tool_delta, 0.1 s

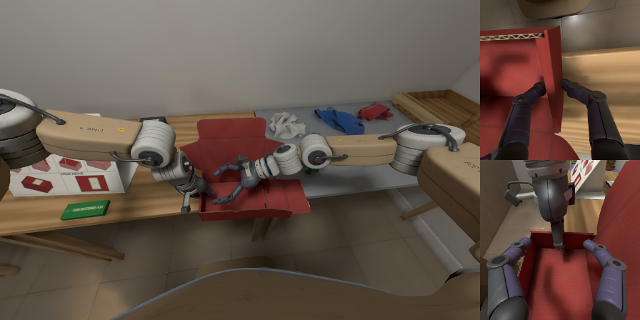R -73 455 264, -88 47 -8, -8 2 100, 86, tips 0 -55 146, 0 47 147. L -137 532 264, 10 98 17, -99 11 -5, 4, tips 0 7 145, 0 -13 145. Base. Head -7 51. Camera 1374, 0 78 63, 100 0 0

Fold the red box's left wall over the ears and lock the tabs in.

R511505543499500500491t500508500i500498500 L500500500500500500496t500488494i500518492 B500500500
